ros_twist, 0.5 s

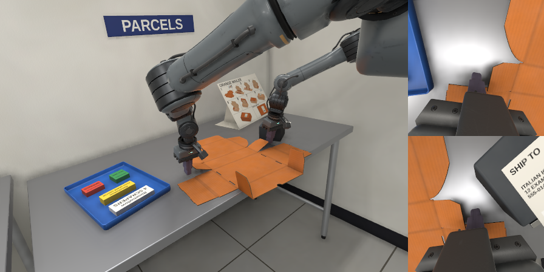R 608 -204 27, 24 1 -97, 0 -100 0, 0. L 607 248 27, 24 -1 -97, 0 -100 1, 0. Base. Camera -153 585 490, 81 -46 -36, -52 -85 -9

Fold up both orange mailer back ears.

right_twist: {linear: {x: -0.003, y: 0.031, z: -0.016}, angular: {x: 0.01, y: 0.00, z: -0.01}}
right_gripper: {position: 0.000}
left_twist: {linear: {x: -0.003, y: -0.032, z: -0.017}, angular: {x: -0.01, y: 0.00, z: 0.00}}
left_gripper: {position: 0.000}
cmd_vel: {linear: {x: 0.000, y: 0.000}, angular: {z: 0.000}}
